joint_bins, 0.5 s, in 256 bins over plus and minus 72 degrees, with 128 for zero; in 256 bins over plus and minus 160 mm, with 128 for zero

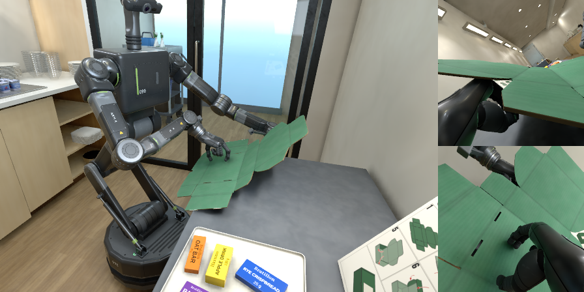R joints 44 13 -78 110 -1 -82 66, 405 77 23, 20 7 -98, 93 30 22, 59, tips 15 10 124, 23 83 125, 6 83 125, -10 40 66, -22 39 59. L joints 48 26 -34 39 132 -67 -102, 609 176 45, 30 -68 -67, -27 61 -75, 0, tips 15 -41 124, 24 -50 125, 6 -49 125, -10 -41 61, -22 -41 55. Torso joints 299. Base. Camera 895 -778 557, -45 78 -43, 85 52 5

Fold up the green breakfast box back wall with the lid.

134 120 138 113 157 119 115 55 130 149 125 127 115 127 128 117 126 128 128 124 129 129 126 128 128 128 129 128 128 128 0 128 128 128 128 128 128 128 128 128 128 128 128 128 128 128 128 128 128 128
